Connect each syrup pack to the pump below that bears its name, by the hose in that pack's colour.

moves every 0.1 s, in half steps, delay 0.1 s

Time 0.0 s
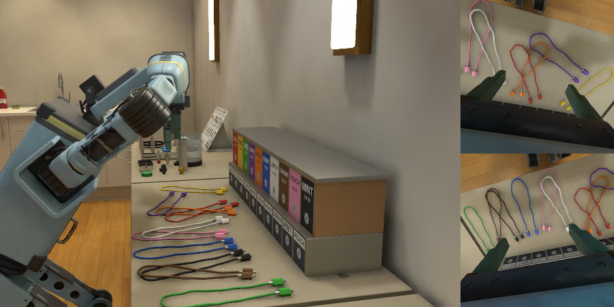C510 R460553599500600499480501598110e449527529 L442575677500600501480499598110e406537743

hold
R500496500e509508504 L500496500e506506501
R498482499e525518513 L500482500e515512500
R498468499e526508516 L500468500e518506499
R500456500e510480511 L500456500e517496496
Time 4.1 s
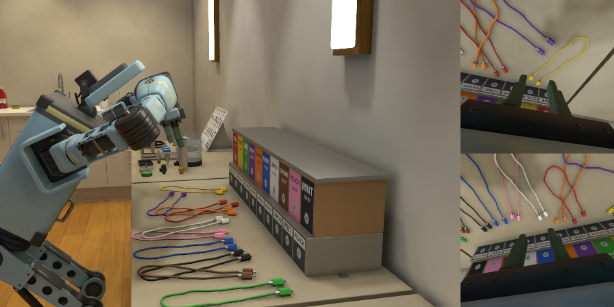C510 R463571635534594507479500598038e437543559 L441580731533594508479499598038e385546792

R559564480506500470500 L551530537506500470500
R558564481506500470500 L550528537506500470500
R548554484506500476500 L541522531505500474500
R536540487503500482500 L531518524504500480500e484514511
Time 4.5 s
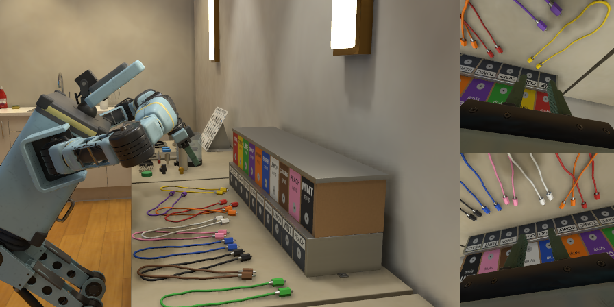C510 R475584631552585511479500598038e435553551 L452586739552585511479500598038e381552796

R520520493503500488500 L516510513503500488500
R505506498
L500500500
R500500500
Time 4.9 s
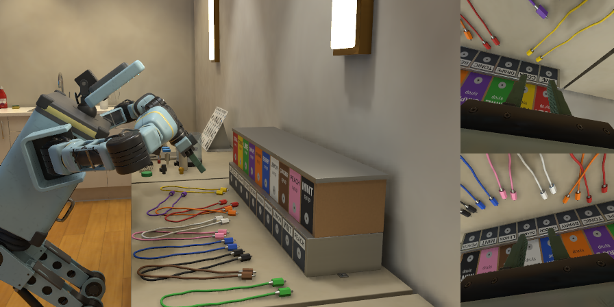C510 R478587630556582512479500598038e434555549 L454587740556582512479500598038e380553797

hold
hold
L490510509498492506500
L477522518497482512500
L467534527496474515500
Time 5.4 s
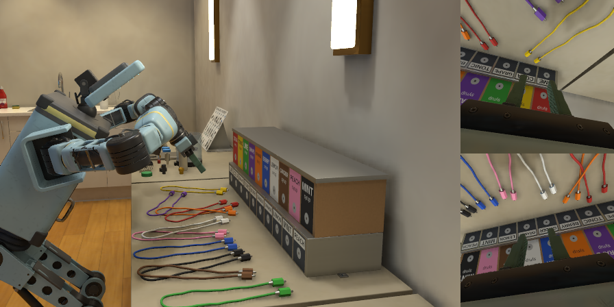C510 R478587630556582512479500598038e434555549 L452589742552584515473500596038e379553797

L460540533493470517492
L458542536493468517500
L458542536492466518500
L459542535490466518500
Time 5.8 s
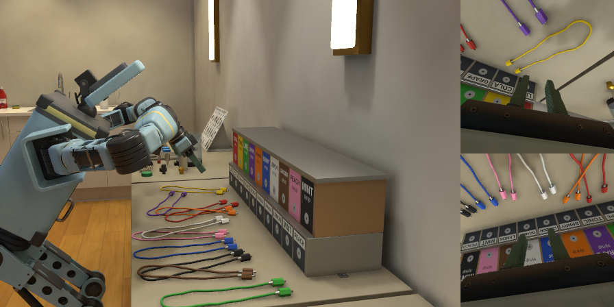C510 R478587631556582512479500598038e434555549 L443598750536591521451500587030e376557800

L459540535488468517500
L456542536488468517500
Re500502500 L456542536487466514500e463512515
L459542535486466513500
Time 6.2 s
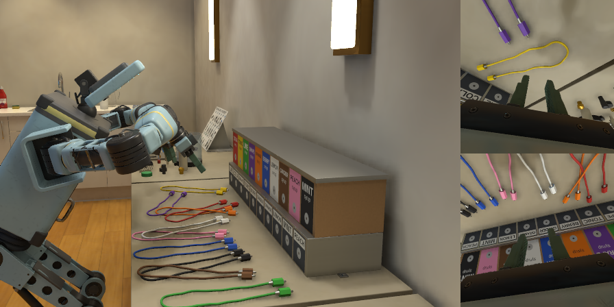C510 R478587631556582512479500598038e434556549 L433607758520596519430500572030e369560803

L459540535486468513500
L460544533486468513500
L462548532484468511500
L467552527483468510500
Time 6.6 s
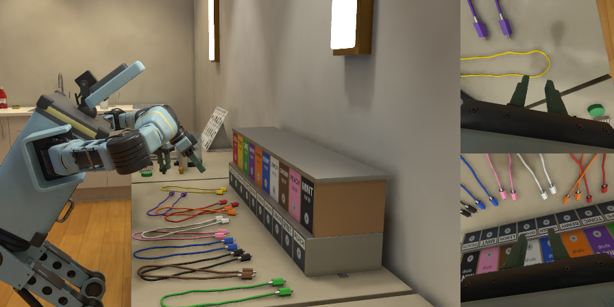C510 R478587630556582512479500598038e434556549 L425617765507599511415500552030e359565806

L471554522483468508500
L483550514486472507500
L493540506489480504500
L499522502495488502500
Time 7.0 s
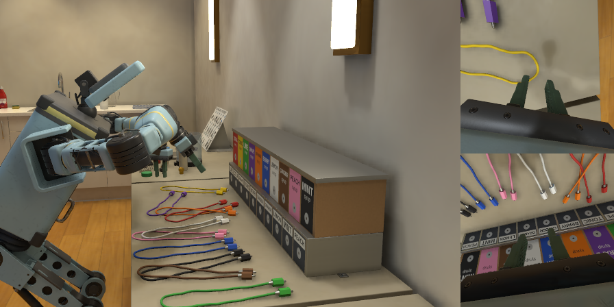C510 R478587630556582512479500598038e434556549 L421628768500600501406500533030e354568807

L500506500497496501500
hold
L500500500
L500502500
L502512501
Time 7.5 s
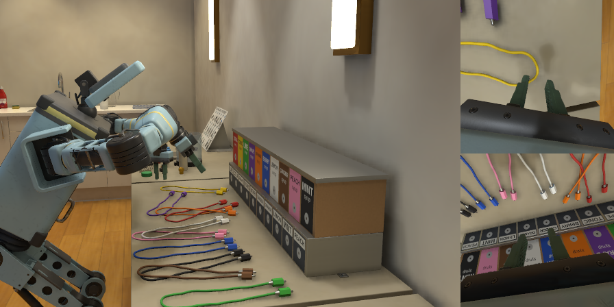C510 R478587630556582512479500598038e434556549 L421629768500600500405500532030e354569807

L502524501500502500500
L501534503
L499542502
L500538500
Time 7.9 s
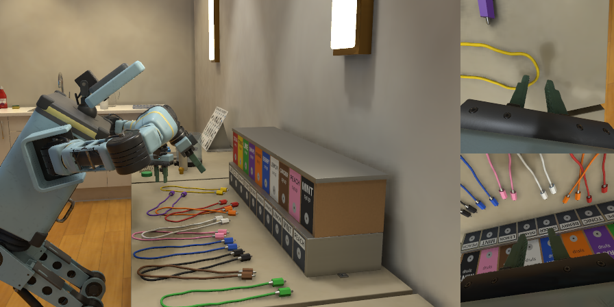C510 R478587630556582512479500598038e434556549 L421635769500600500405500532030e354570807

L500530500e504498500
L500516500e503498499
hold
L500502500500502500470
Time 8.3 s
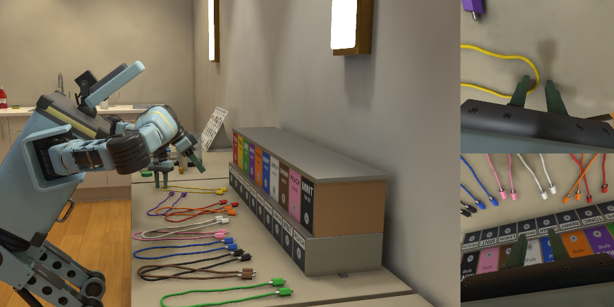C510 R478587630556582512479500598038e434555549 L421639769500600500405500532030e355571806

hold
hold
hold
hold
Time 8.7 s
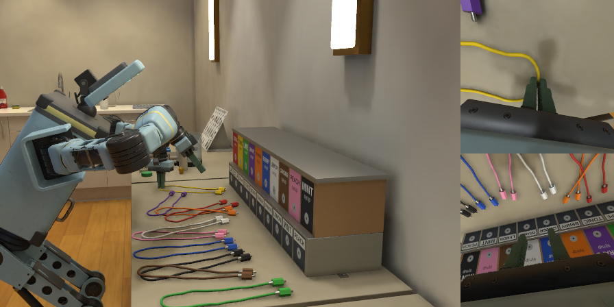C510 R477587630556582512479500598038e434555549 L421639769500600500406500533005e355571806

hold
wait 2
L480502507
L454502515
L428502526
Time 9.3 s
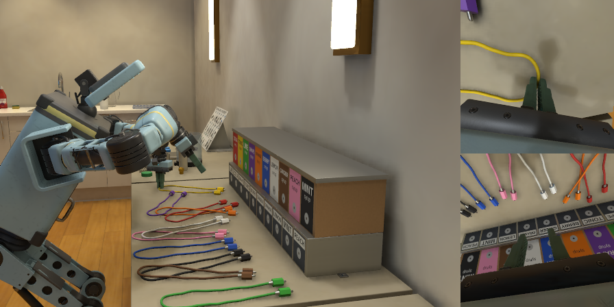C510 R478587630556582512479500598038e434555549 L418639769500600500406500533005e353571807

L415502531
L412500532
L413500530502500501500
L426500525e413498484
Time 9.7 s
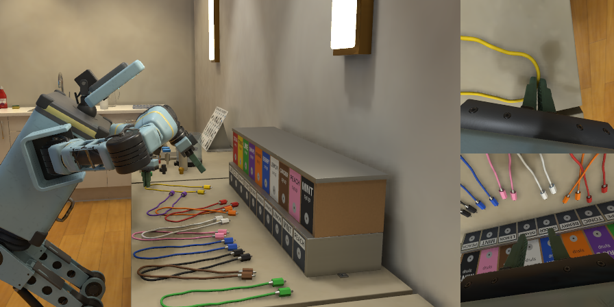C510 R478587631556582512479500598038e434555549 L398639776501600500406501533005e328569806

L444500519500500500519e432500486
L469500511e465500491
Le492500499
hold
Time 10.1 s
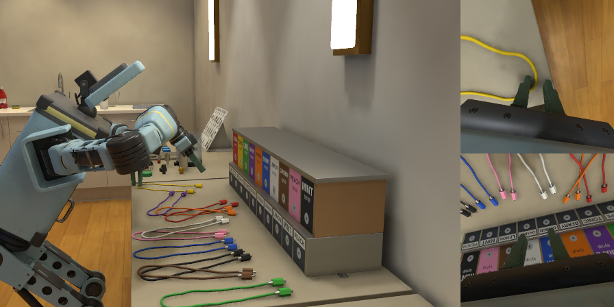C510 R478587630556582512479500598038e434556549 L390639779501600500406501533024e318569804

L502496501
L500484500
L500468500
L500452500
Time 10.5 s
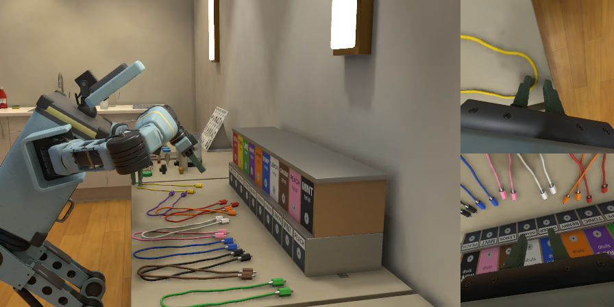C510 R478587631556582512479500598038e434556549 L390636779501600500406501533024e318569803

L500444500
L500450500
L500462500
L500478500
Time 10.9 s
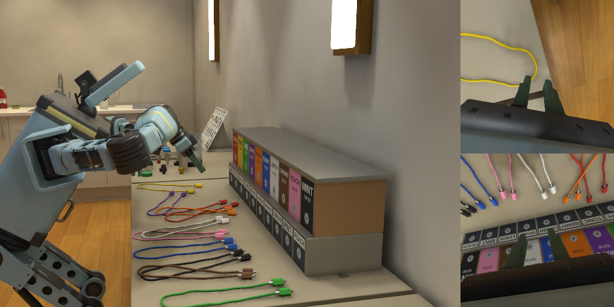C510 R478587630556582512479500598038e434556549 L390625779501600500406501533024e316568803

hold
hold
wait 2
L506500476
L512500451
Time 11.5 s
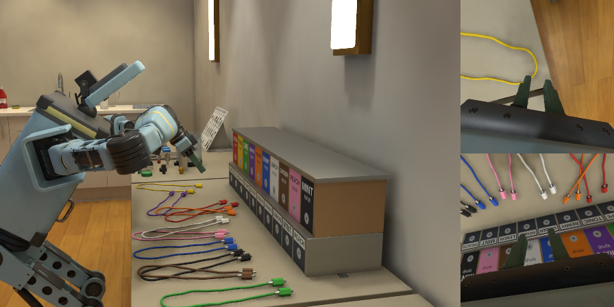C510 R478587630556582512479500598038e434556549 L390624779501600500406501533024e316568803

L517500429
L520500419
L515500441
L506502476
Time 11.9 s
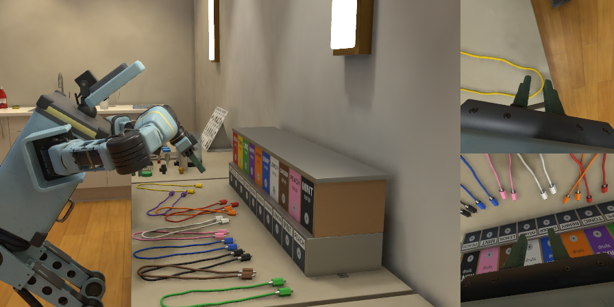C510 R478587630556582512479500598038e434556549 L394624763500600500406500533024e330568806

hold
hold
hold
hold
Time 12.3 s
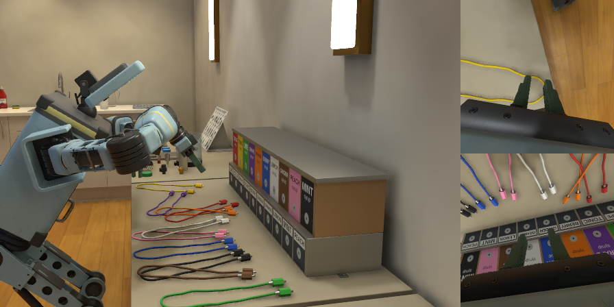C510 R478587630556582512479500598038e434556549 L394625762500600500406500533024e331568806

L526494496502502501500
L555488493504506500500
L581484489508510497500e595492506
L595480487511512496514e607488498
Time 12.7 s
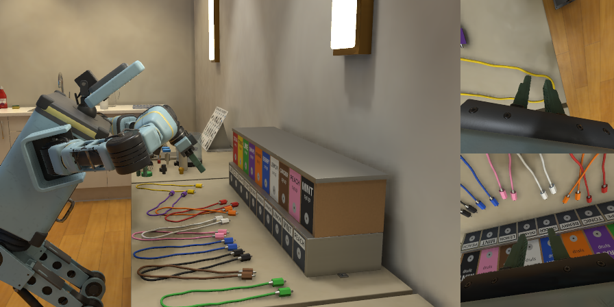C510 R478587631556582512479500598038e434556549 L405622761501600503407500537024e344568807

L600478484511514496500e608484492
L599482482509514495500
L598484475509512493500
L597488468509512493500
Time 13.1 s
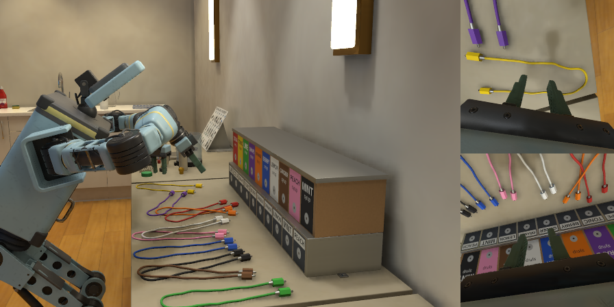C510 R478587630556582512479500598038e434556549 L424619758505599510411500545038e362565805

L593492457509512493500
L589494449509514493500e597490452
L584498441509514493500e593488446
L580500434509512493500e589492440
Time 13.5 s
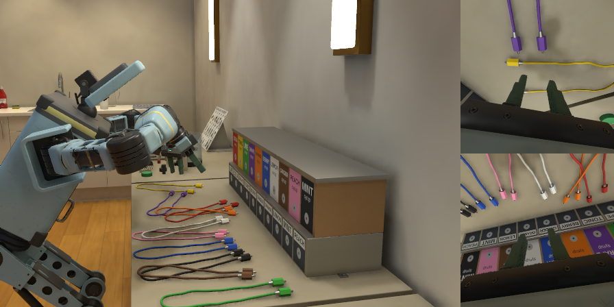C510 R478587631556582512479500598038e434555549 L446617746511598517416500555038e388563794

L577502433509512493500e582496437
L577502433508514492500e574496434
L578504431508514492500
L578504431508512492500
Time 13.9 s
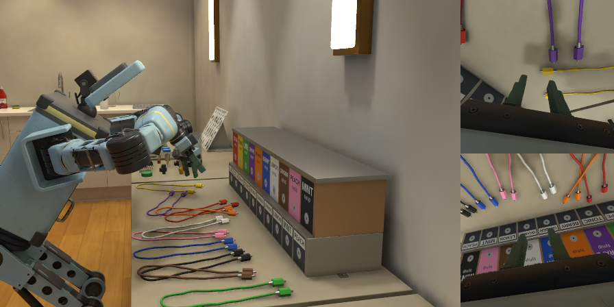C510 R478587631556582512479500598038e434555549 L464617731518596523422500562038e405562779

L577504433508512492500
L577504433508514491500
L579504434508514491500e546494418
L579504434508512492500
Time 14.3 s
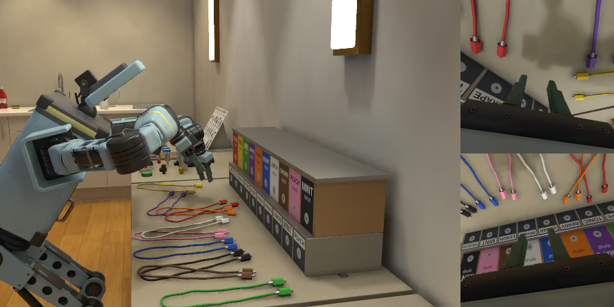C510 R478587631556582512479500598038e434555549 L481618716525593527428500570038e418563761

L579502432508512491500
L578506431508514491500
L576514435507514490500
L571526441506514492500
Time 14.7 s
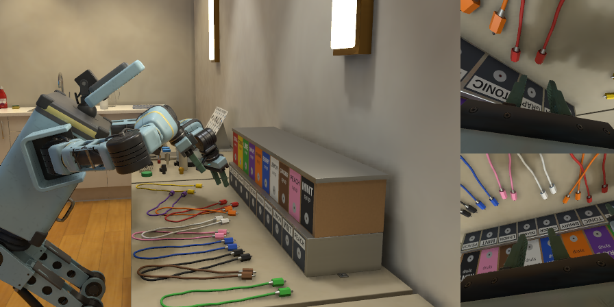C510 R478587630556582512479500598038e434555549 L498620701534589529436500576038e425565739

L550540460506510492500
L527546479505508493500
L511532494
L502512501499502497500
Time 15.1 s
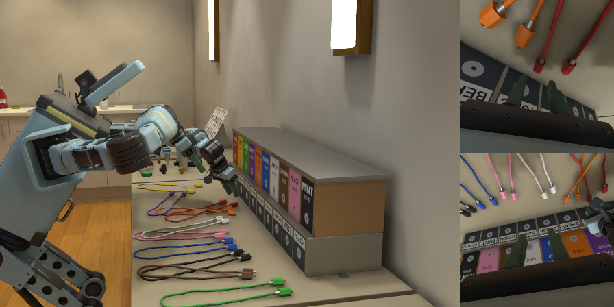C510 R478587630556582512479500598038e434555549 L505627695539587530440499580038e426570729

hold
hold
L502510501502502501500
L503522503503504499500e499504502
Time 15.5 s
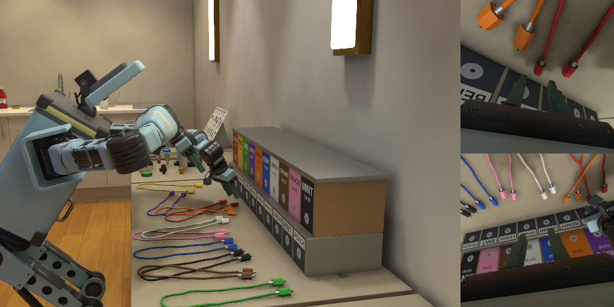C510 R478587630556582512479500598038e434555549 L505628695540587529441500581038e426571730

L501532503501506498500
L501536503
L499534502500502500500
L500528500
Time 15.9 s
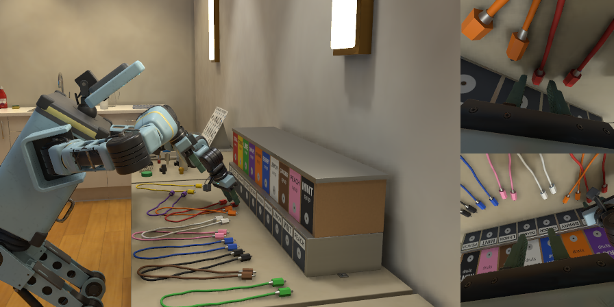C510 R478587630556582512479500598038e434556549 L505636695541586529443500582038e426574730

L500514500
hold
hold
L500500500500500500462
hold
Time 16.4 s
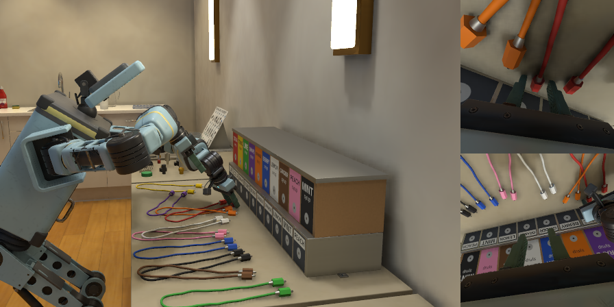C510 R478587630556582512479500598038e434556549 L505637695541586529444500583038e426575730

hold
hold
hold
hold
L500474500
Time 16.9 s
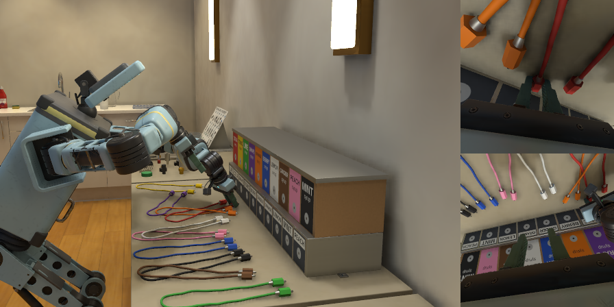C510 R478587630556582512479500598038e434556549 L505638695541586529444500583019e426575730

L498446506500504500500
L490430528500510500500e494452554
L482430553500516500500
L476448577501520498500
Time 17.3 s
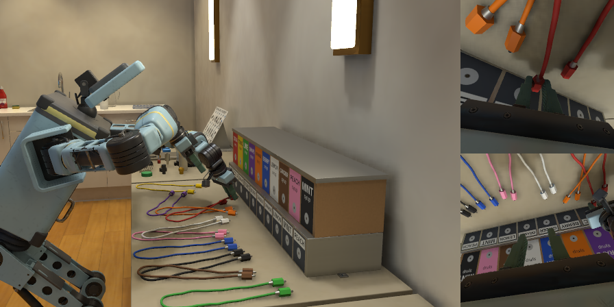C510 R478587630556582512479500598038e434555549 L504626699543586527448500585019e425567741

L470474589501522498500
L468488595500522500500e457484610
L468494595500522500500e449488604
L469498598500522500500e443494597
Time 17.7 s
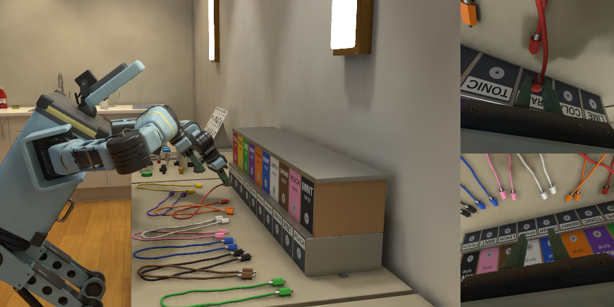C510 R478587631556582512479500598038e434556549 L497621719548586519463500593019e415563765

L473502597503522499500
L492516595503522499500
L512532584500518500500
L530536557500510500500
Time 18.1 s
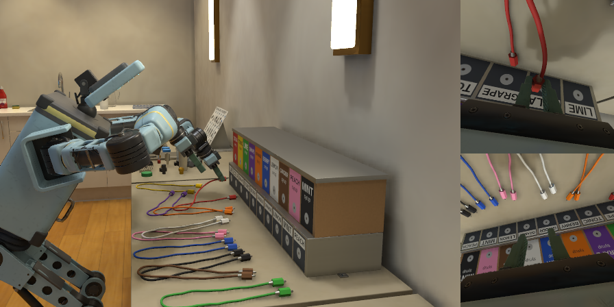C510 R477587631556582512479500598038e434555549 L494623739551585512479499598019e404566780

L538536527
L527522507500500500500
hold
hold
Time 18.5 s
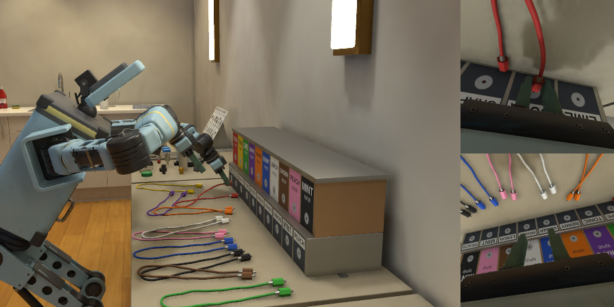C510 R478587630556582512479500598038e434555549 L500629745551586510482499598019e406569778

hold
L506500501
L513502501499498502500
L513502501e509494489
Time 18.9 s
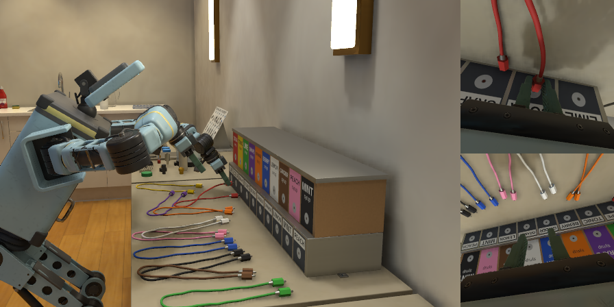C510 R478587631556582512479500598038e434555549 L500629745551586510481499598019e406569778

L512500503499500502500
L516498503
L522500505
L527500507
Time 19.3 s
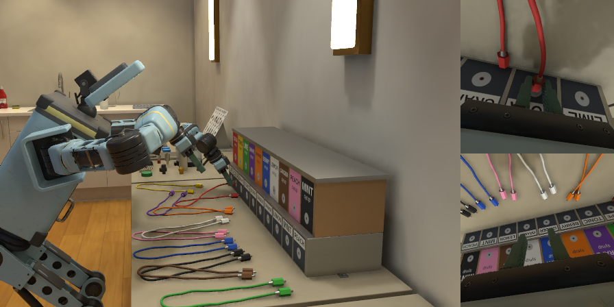C510 R477587630556582512479500598038e434555549 L503629745549587510481500598019e408569775

L534500508
hold
hold
hold
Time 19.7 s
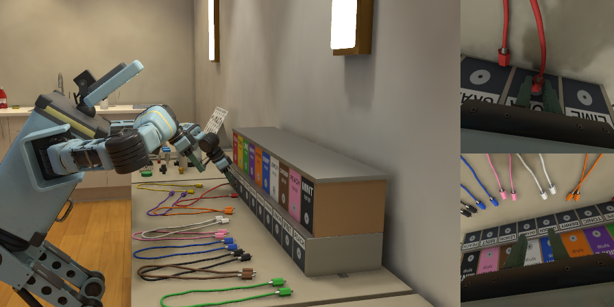C510 R477586630556582512479500598038e434555549 L504629746547588510481499598019e410569773

L527500507
L529500508
L531500509
L527500507
L512500503
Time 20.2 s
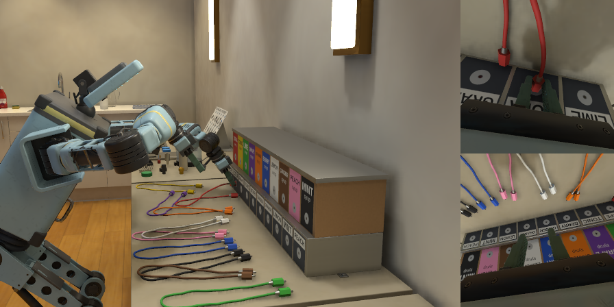C510 R477586630556582512479500598038e434555549 L504629746547588510481499598019e410569773

L497500501
L494500499
hold
hold
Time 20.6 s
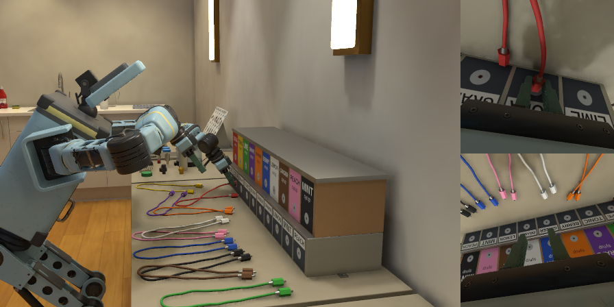C510 R478587630556582512479500598038e434555549 L504629746550586510481499598019e409569775

hold
L494500498500500500519
hold
hold
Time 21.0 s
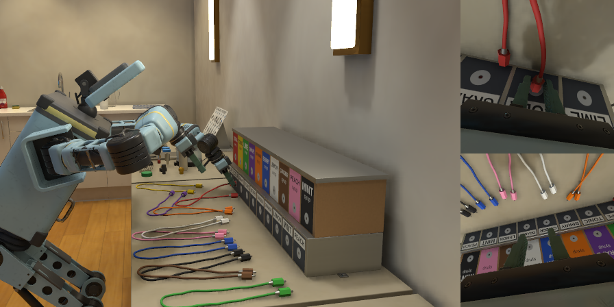C510 R478587630556582512479500598038e434555549 L504629745550586510481500598032e409569775

hold
hold
L500500500
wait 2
L488478497
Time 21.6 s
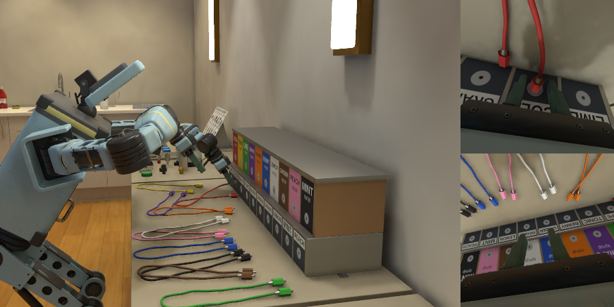C510 R478587630556582512479500598038e434555549 L504629746550586510481500598038e409569775

L476454490500502500500e489470515
L479442469500504500500e492466508
L491450446500506500500e507470488
L519484430500512500500
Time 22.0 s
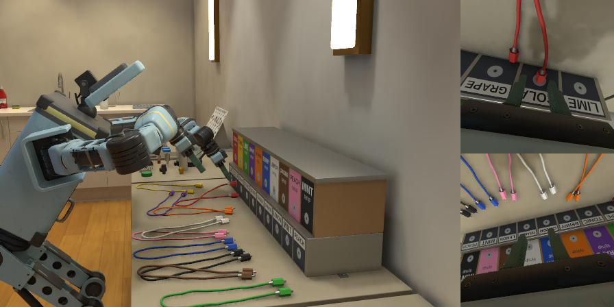C510 R477587631556582512479500598038e434555549 L500618739550586509483500599038e408563776

L539524430499514502500
L531552453499512502500
L516552478500508500500
L502532494
